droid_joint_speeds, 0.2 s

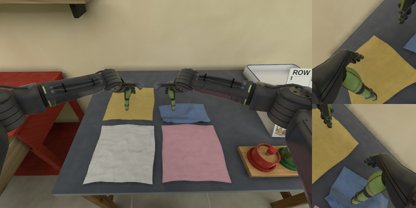R joints 82 25 -95 80 53 -56 58, 614 -72 73, 0 1 -100, 98 18 0, 96, tips 15 -12 123, 21 106 124, 4 106 126, -13 107 121, -28 104 102. L joints 83 32 -97 82 55 -54 55, 618 129 70, 0 0 -100, -99 15 0, 96, tips 15 12 123, 21 -106 124, 4 -106 125, -13 -107 122, -28 -105 102. Torso joints 404. Base. Head 0 46. Camera 105 0 574, 69 0 -72, 0 -100 0

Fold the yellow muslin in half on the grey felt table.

[-0.08, -0.49, 0.04, -0.56, -0.04, 0.01, 0.01, 0.00, 0.000, 0.000, 0.000, 0.000, 0.000, 0.000, 0.000, 0.000, 0.000, 0.000, 0.000, 0.000, 0.000, 0.000, 0.000, -0.07, 0.12, 0.04, -0.30, 0.16, 0.20, -0.36, 0.00, 0.000, 0.000, 0.000, 0.000, 0.000, 0.000, 0.000, 0.000, 0.000, 0.000, 0.000, 0.000, 0.000, 0.000, 0.000, 0.000, 0.000, 0.000, 0.00, 0.00, 0.00]
